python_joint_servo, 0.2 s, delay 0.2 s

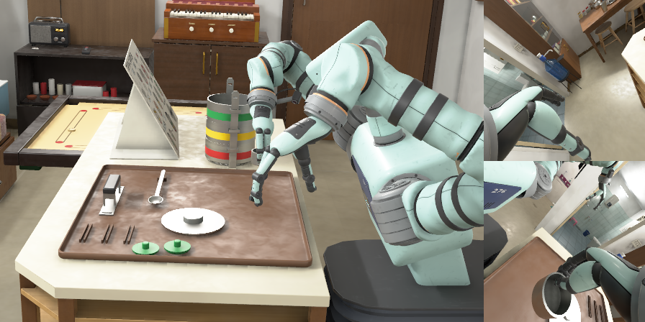R joints 134 82 -79 133 140 -56 12, 387 -57 152, 1 8 -100, 13 99 9, 0, tips 13 36 104, 20 44 105, 7 45 104. L joints 87 137 -29 116 144 -110 84, 386 430 267, 0 0 -100, -87 -50 0, 81, tips 13 10 103, 18 -89 104, 3 -90 105. Torso joints 83. Base. Camera 487 1382 640, -4 -94 -33, -100 2 5
right.servo_j([2.333, 1.434, -1.372, 2.322, 2.446, -0.983, 0.207])
right.gripper.move(0.000)
right.move_thumb(0.013, 0.036, 0.104)
right.move_index(0.020, 0.044, 0.105)
right.move_middle(0.007, 0.045, 0.104)
left.servo_j([1.527, 2.392, -0.498, 2.032, 2.519, -1.915, 1.469])
left.gripper.move(0.081)
left.move_thumb(0.013, 0.010, 0.103)
left.move_index(0.018, -0.089, 0.104)
left.move_middle(0.003, -0.090, 0.105)
torso.move(0.083)
base.move(0.000, 0.000, 0.000)

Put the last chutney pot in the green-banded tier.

right.servo_j([2.336, 1.453, -1.367, 2.317, 2.465, -1.001, 0.207])
right.move_thumb(0.015, 0.053, 0.096)
right.move_index(0.017, 0.036, 0.101)
right.move_middle(0.004, 0.036, 0.100)
